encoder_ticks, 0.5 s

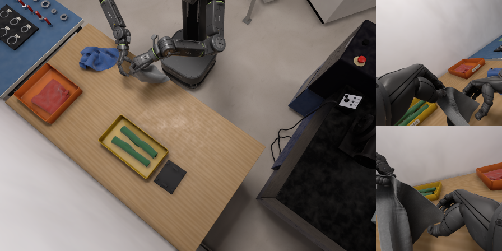R joints 87 24 -100 82 33 -25 132, 664 55 947, 17 83 -53, 98 -21 0, 43, tips 12 11 105, 17 67 106, 3 65 105, -11 66 102, -23 67 92. L joints 66 35 -42 88 65 -55 21, 662 111 1056, 26 -46 -85, -85 31 -42, 0, tips 14 -31 105, 17 -43 106, 4 -40 106, -10 -38 102, -23 -70 92. Torso joints 653. Base. Camera 1034 676 2095, -24 -16 -96, -55 84 0
3037,2317,907,2985,2429,1763,3551,43,12,11,105,17,67,106,3,65,105,-11,66,102,-23,67,92,2800,2448,1565,3055,2792,1417,2286,0,14,-31,105,17,-43,106,4,-40,106,-10,-38,102,-23,-70,92,653,0,0,2048

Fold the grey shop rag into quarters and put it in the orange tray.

3037,2317,907,2984,2429,1763,3551,26,13,19,105,17,56,106,3,56,105,-11,56,102,-23,59,92,2800,2448,1565,3054,2792,1416,2286,0,18,-68,81,15,-20,93,5,-28,99,-10,-39,102,-23,-70,92,653,0,0,2048
